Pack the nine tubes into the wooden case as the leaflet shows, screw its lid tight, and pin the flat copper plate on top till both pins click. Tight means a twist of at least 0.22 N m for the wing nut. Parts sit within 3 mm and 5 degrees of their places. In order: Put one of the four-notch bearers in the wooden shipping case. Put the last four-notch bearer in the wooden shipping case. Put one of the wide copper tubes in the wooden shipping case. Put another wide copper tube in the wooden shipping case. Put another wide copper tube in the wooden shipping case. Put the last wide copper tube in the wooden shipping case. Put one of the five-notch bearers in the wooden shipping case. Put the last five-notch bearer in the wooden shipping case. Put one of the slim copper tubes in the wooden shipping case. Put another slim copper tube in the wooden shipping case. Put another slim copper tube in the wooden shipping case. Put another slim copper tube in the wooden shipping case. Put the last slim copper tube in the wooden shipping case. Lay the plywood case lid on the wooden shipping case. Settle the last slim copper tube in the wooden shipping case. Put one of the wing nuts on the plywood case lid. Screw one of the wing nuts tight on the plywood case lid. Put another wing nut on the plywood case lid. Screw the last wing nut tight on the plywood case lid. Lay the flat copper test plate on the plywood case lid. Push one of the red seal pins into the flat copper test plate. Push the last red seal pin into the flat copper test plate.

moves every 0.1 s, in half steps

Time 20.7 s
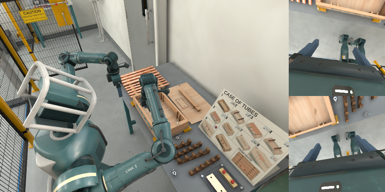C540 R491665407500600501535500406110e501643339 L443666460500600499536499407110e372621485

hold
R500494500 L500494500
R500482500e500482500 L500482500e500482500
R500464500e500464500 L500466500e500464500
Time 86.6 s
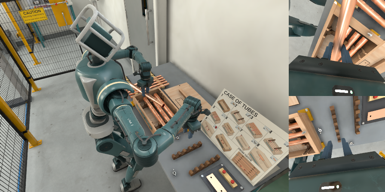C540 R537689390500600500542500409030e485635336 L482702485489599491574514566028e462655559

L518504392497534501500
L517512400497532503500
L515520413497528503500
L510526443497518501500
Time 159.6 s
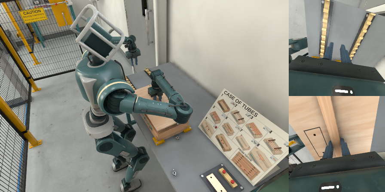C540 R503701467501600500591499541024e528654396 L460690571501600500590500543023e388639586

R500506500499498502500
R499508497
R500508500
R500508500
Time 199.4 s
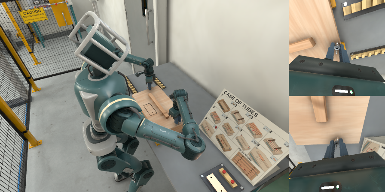C540 R531707427501600501587499550016e531657351 L489710515499600499509501600017e428655555

R501508498498606499500 L501502498499568502500
R501508498500604500500 L501502498499590502500
R500508500500604500500e496510498 L501502498497604501500
R500508500500604500500 L501502498497610501500
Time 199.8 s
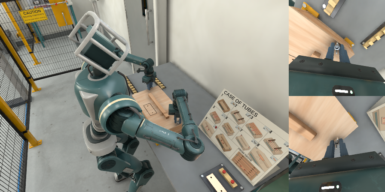C540 R531707427501600500597499475016e530660352 L489710514498600499571502571017e428654555

R500508500500604500500 L501502498497612501500
R500508500500604500500 L501502498497612501500
R500508500500604500500 L501502498497612501500
R500508500500604500500 L501502498499612502500
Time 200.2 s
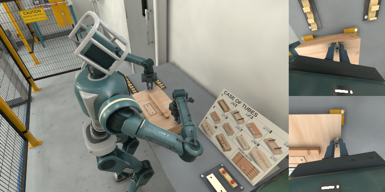C540 R531707427501600500560500420016e529663352 L489710514499600499600501506017e428652555

R500508500499604502500e496512500 L501502498499612502500
R500508500502604501500 L501502498498612504500
R500508500500604500500 L501502498498610504500
R500508500500604500500 L501500498498610504500
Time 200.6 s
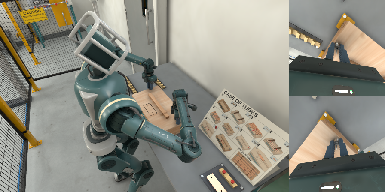C540 R531707427501600500478500402016e528666353 L489710514499600499564500423017e429651556

R500508500502604501500 L501500498499610502500e504488502
R500508500502594501500 L501500498499602502500
R500506500500580500500 L501500498499588502500
R500506500500550500500 L501500498499554502500
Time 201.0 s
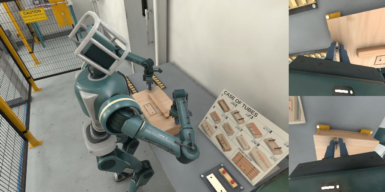C540 R531707427501600500424501434016e527669353 L489710514499600499499499400017e429649556

L501500498499520502500
hold
hold
R500500500
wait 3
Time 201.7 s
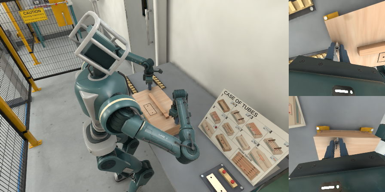C540 R531707427501600500422501437016e527670353 L489710514498600499495499400017e429649556

R500504500500468500530 L501500498500466500529
R499506502500432500500 L501500498501430498500
R500506500500408500500 L501500498501406498500
R502502501500396500500 L500500500500394500500
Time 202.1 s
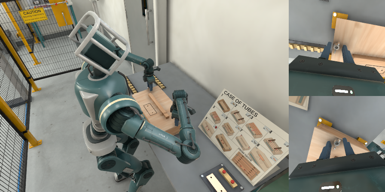C540 R531708427501600500465501406042e527668353 L489710514498600499547500412040e429650556

R500500500500390500500 L500500500500390500500
R500500500500390500500 L500502500501390498500
R500500500500388500500 L500500500503388499500e500502500
R500500500499390502500 L499500502503388499500
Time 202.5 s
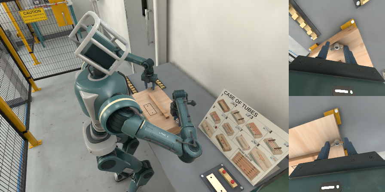C540 R531708427501600500536500407046e528665352 L489710514498600499594501465046e429652555

R500500500499390502500 L502500501501390498500
R500500500500388500500e507478494 L500500500501390498500
R500500500500388500500 L500500500500388500500
R500500500500390500500 L500500500500388500500
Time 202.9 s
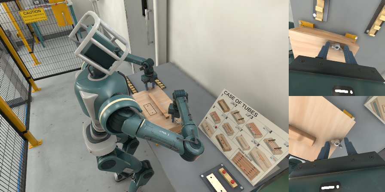C540 R531708427501600500593499464046e530661352 L489710514498600499589502546046e428653555

R500500500500390500500 L500502500501390498500
R500500500502390501463 L500500500503390499463e500502500
R500500500500398500500 L500500500502398501500
R501500498500418500500 L500500500500418500500
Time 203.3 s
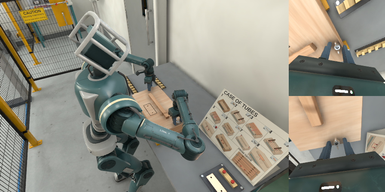C540 R531708427501600500587499549033e531659352 L489710514498600499521501598031e428654555

R500500500500480500500 L500500500500480500500
R500500500500546500500 L500500500500546500500
R500500500500588500500 L501500498500588500500
R500500500500606500500e497508501 L501500498498606499500
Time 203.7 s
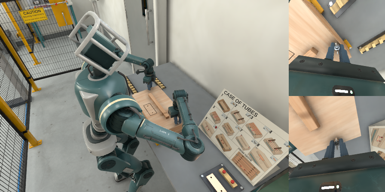C540 R531708427500600500599500514017e530660352 L489710515498600499554501584017e428654555

R500500500500610500500 L501500498497612501500
R500500500500612500500 L501500498499614502500
R500500500500612500500 L501500498499612502500
R502500501500610500500 L501500498497610501500
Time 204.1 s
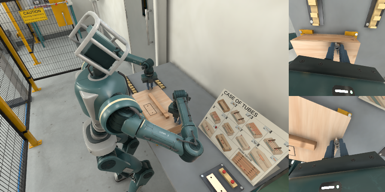C540 R531708427500600501577500437017e529662352 L489710515498600500599502516017e429653555

R502500501500610500500 L501500498497610501500
R502500501500612500500e497510503 L501500498497612501500
R502500501500612500500 L501500498498612504500
R502500501500612500500 L501500498498612504500
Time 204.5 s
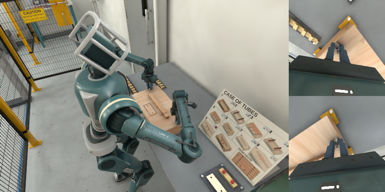C540 R531708427501600501515501401017e528665352 L489710514499600499584501446017e429652555

R502500501500612500500 L501500498499612502500
R502500501500610500500 L501500498499610502500e504488502
R502498501500602500500 L501500498499604502500
R502498501500582500529 L501500498499584502529
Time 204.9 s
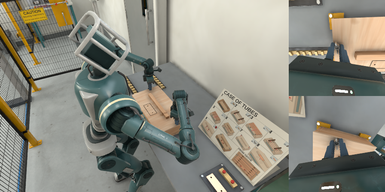C540 R531708427501600501433501425018e527669353 L489710514499600499512500401017e429650556

R502498501500520500500 L501498498499520502500
R498502499499454502500 L500500500500454500500
R500500500500412500500e509480495 L500500500500412500500
R500500500500396500500 L500500500500396500500
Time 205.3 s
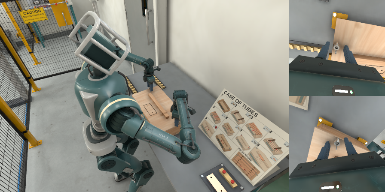C540 R531708427501600501465501406046e527668353 L490710514498600499547500412046e429650556

R500500500500390500500 L500500500501390498500
R500500500500390500500 L500500500503388499500e497502501
R498500499500390500500 L500500500503388499500
R498500499500390500500 L500500500501390498500
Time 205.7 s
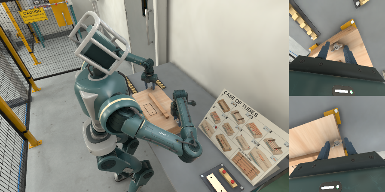C540 R531708427500600500545500411046e529665352 L489710514498600499597501475046e429651555

R500500500500388500500 L500500500501388498500
R500500500500388500500 L499500502500388500500
R500500500500390500500 L500500500500390500500e500502500
R500500500500390500500e506482496 L500500500500390500500
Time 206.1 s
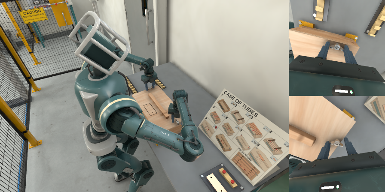C540 R531708427501600500593500464046e530662352 L489710514498600499589502546046e429653555

R500500500500388500500 L500500500503390499500
R500500500500390500463 L500500500503390499464
R500500500500398500500 L501500498501396498500
R500500500500412500500 L500500500500412500500
